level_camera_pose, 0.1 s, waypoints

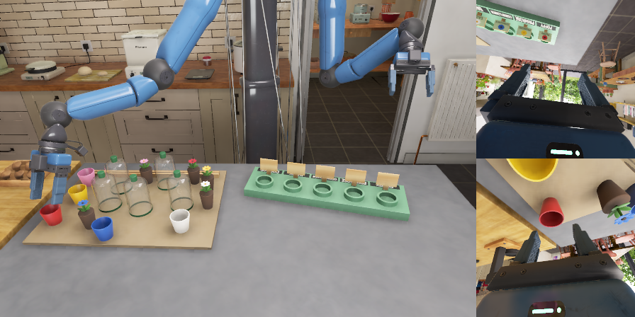R -537 501 699, -17 87 -47, 94 0 -34, 65. L 513 326 947, -18 67 -72, 97 0 -24, 94. Base. Camera 1487, -2 50 87, 100 4 0
R366625425483587453594500466065 L628582487482567428597500476094 B500500500

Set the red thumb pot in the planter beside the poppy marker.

R364626425483587453594500466065 L628581487483568428597499476094
